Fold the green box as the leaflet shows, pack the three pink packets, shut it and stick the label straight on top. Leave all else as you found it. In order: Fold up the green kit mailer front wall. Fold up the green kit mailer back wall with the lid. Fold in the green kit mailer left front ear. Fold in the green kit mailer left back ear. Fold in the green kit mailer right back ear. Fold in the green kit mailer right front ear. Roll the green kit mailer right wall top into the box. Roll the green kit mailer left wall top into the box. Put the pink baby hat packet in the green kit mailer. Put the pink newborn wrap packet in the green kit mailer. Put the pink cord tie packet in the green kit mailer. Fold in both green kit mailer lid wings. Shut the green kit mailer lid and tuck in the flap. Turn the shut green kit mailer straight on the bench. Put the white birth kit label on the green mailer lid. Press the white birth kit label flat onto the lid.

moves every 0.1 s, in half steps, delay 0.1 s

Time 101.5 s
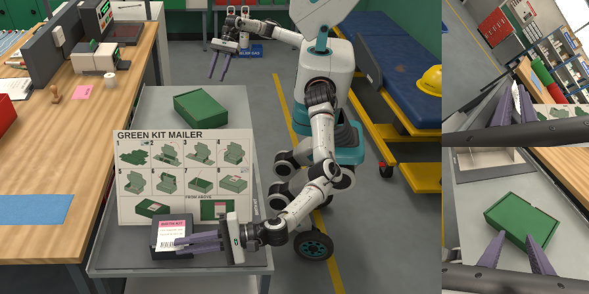C539 R491687600469574441411500547047e558664692 L467697388402518495481413545014e580690450

L500500500500500500486
hold
L500494503
L499474507
L499448516
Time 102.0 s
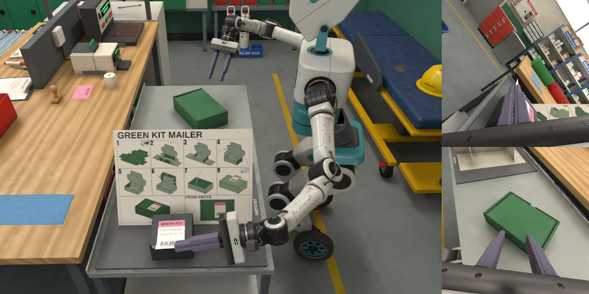C539 R491687600469574441411500547047e558664692 L467697388402518495481413546000e580690450

L499428518
L499422518
L497448511
L500484503
hold
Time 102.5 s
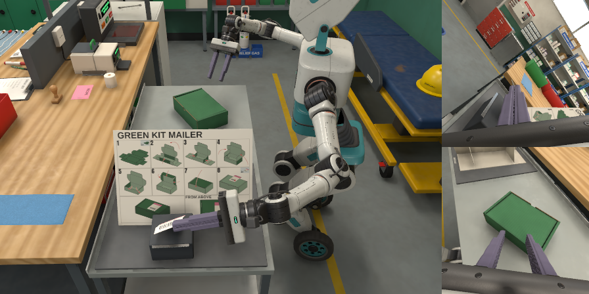C539 R491687600469574441411500547047e558664692 L467681392402519495481413546000e584685448

L500500500500500503500
hold
hold
hold
hold
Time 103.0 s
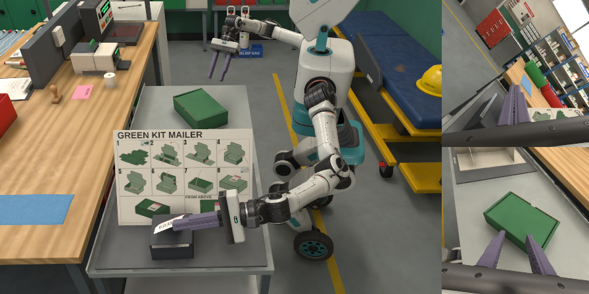C539 R491687600469574441411500547047e558664692 L467681392402517495482413545000e584685448

L501502499
L503502497
hold
hold
hold
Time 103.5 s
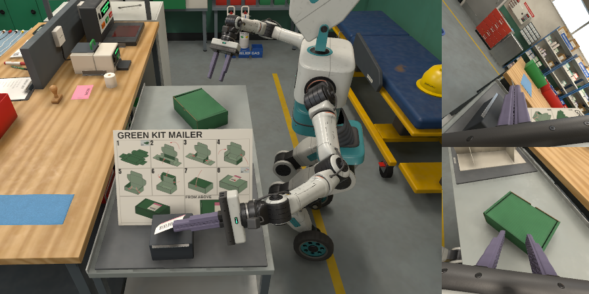C539 R491687600469574441411500547047e558664692 L467681392402517495482413545000e584685448

L515452528494504500500
L530406559489510500500e534498499
L536388570487512502500e527494498
L534392568489512500500e520490499
L533394570489514500500e508482497
